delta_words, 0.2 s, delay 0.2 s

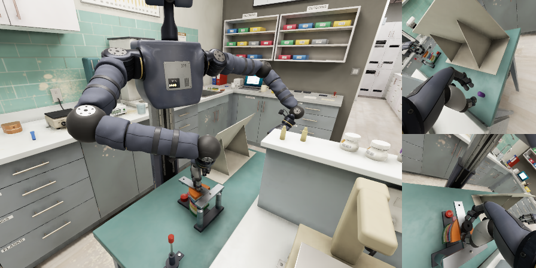R -11 432 557, 1 100 1, -17 0 99, 34, tips 15 22 125, 24 71 125, 7 72 126, -10 41 65, -21 39 60. L 412 480 960, 0 100 0, 97 0 25, 23, tips 15 -28 124, 24 -66 126, 6 -66 125, -10 -40 66, -21 -39 59. Base. Camera 566, 0 39 92, 100 -1 0

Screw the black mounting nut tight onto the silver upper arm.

R left 1 down 2 tipnear 1 ccw 43 tipleft 1 close 11t500506500i500495500m500494500r500500500l500500500 L right 0 close 1t500500500m500500500r500500500l500500499
